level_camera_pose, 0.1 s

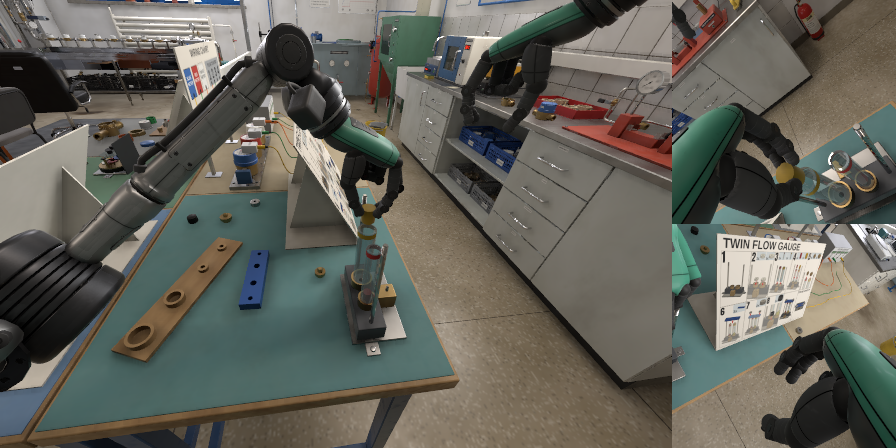R 235 104 400, 0 100 -1, -62 1 79, 41, tips 15 19 124, 24 75 125, 6 74 125, -10 40 66, -21 39 59. L 57 219 324, 4 100 1, -99 4 -13, 14, tips 15 -31 124, 24 -57 125, 6 -62 126, -10 -42 57, -22 -41 51. Base. Head -8 29. Camera 443, 1 61 79, 100 -2 0
R559526350500600499438501579041t500500500i500500500m500500500r500500500l500500500 L514555331504600501401504487014t500500500i500500500m500500500r500500500l500500500 B500500500 E500500

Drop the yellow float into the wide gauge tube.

Ri500501500r500500499l500499499 L515556331504600500401504487000t500493498i499503499m500506498l501500500
